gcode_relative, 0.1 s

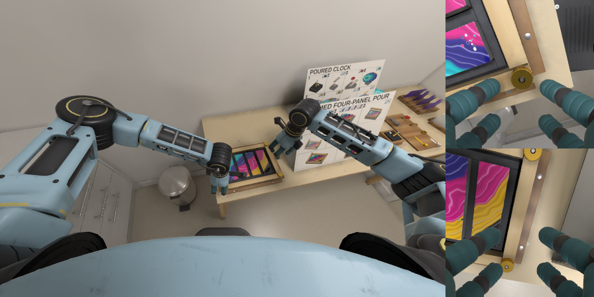R 451 -244 112, 1 -1 -100, 43 -90 1, 32, tips 19 -24 131, 19 24 131, -19 24 131, -19 -24 131. L 330 8 56, 0 0 -100, -99 13 0, 34, tips 18 25 131, 19 -25 131, -19 -26 131, -19 26 131. Base. Head 0 57. Camera 124 -1 648, 54 0 -84, 0 -100 0

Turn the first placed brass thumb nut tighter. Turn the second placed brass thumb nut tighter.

T1 G91 G1 X-19.0 Y-6.0 Z-4.1 A0.2 B-0.3 C8.7 S32.0
T2 G91 G1 X21.5 Y4.6 Z3.7 A0.0 B-0.1 C7.1 S32.1
